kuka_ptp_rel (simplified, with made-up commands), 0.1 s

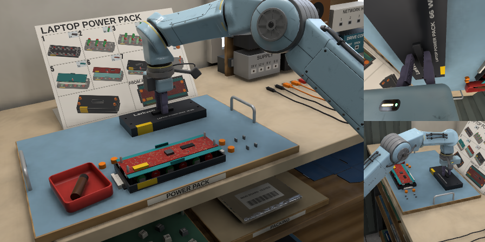R joints -13 49 13 56 -36 91 -92, 677 206 55, -1 0 -100, -100 2 1, 22. Torso joints 399. Base. Camera -128 553 416, 82 -40 -42, -47 -88 -6

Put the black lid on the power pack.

PTP_REL {A1 0.00, A2 0.01, A3 -0.02, A4 -0.15, A5 -0.05, A6 0.21, A7 -0.12}
GRIP(0.0)
